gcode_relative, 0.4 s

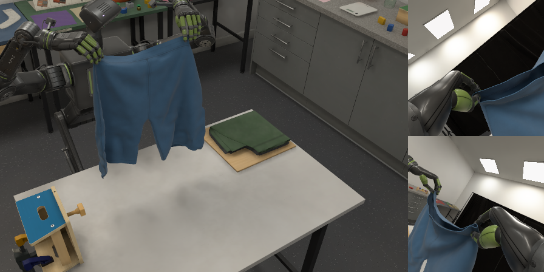R 486 -172 613, 41 56 -72, 53 49 69, 0, tips 17 45 122, 21 59 126, 4 55 124, -12 52 122, -27 54 109. L 493 166 605, 64 -19 -74, -71 24 -67, 0, tips 16 -48 121, 23 -59 126, 4 -54 124, -12 -51 122, -27 -53 109. Base. Camera 1729 -628 1315, -64 46 -62, 56 83 5

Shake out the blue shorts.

T1 G91 G1 X-25.9 Y-0.9 Z-6.5
T2 G91 G1 X-25.9 Y-1.4 Z-6.0
M100 (base) 0.4 -0.1 0.0
